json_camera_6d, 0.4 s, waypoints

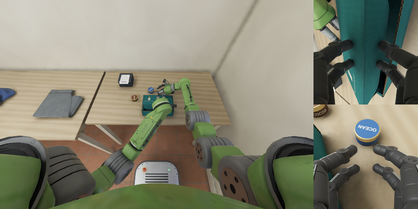R 16 -113 904, -71 11 70, 39 -76 51, 24, tips 18 -20 147, 18 20 146, -18 20 147, -18 -19 146. L 26 2 734, 1 -5 100, -2 100 5, 38, tips 19 26 147, 18 -28 147, -18 -28 147, -18 26 147. Base. Head 0 56. Camera 728, 0 -56 -83
{"right": {"position": [0.016, -0.113, 0.904], "rotation": [-0.589, -0.636, -0.499, 0.392, -0.764, 0.512], "gripper": 0.024, "thumb": [0.018, -0.020, 0.147], "index": [0.018, 0.020, 0.146], "middle": [-0.018, 0.020, 0.147], "ring": [-0.018, -0.019, 0.146]}, "left": {"position": [0.026, 0.002, 0.734], "rotation": [1.000, 0.020, -0.008, -0.020, 0.998, 0.054], "gripper": 0.038, "thumb": [0.019, 0.026, 0.147], "index": [0.018, -0.028, 0.147], "middle": [-0.018, -0.028, 0.147], "ring": [-0.018, 0.026, 0.147]}, "base": [0.000, 0.000, 0.000], "head": [0.002, 0.979]}

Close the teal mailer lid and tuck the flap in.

{"right": {"position": [0.016, -0.113, 0.904], "rotation": [-0.588, -0.637, -0.498, 0.395, -0.763, 0.511], "gripper": 0.024, "thumb": [0.018, -0.020, 0.147], "index": [0.018, 0.020, 0.147], "middle": [-0.018, 0.020, 0.147], "ring": [-0.018, -0.022, 0.147]}, "left": {"position": [0.026, 0.013, 0.738], "rotation": [1.000, 0.020, -0.008, -0.019, 0.997, 0.070], "gripper": 0.024, "thumb": [0.019, 0.025, 0.147], "index": [0.018, -0.025, 0.147], "middle": [-0.018, -0.024, 0.146], "ring": [-0.018, 0.024, 0.147]}, "base": [0.000, 0.000, 0.000], "head": [0.001, 0.979]}
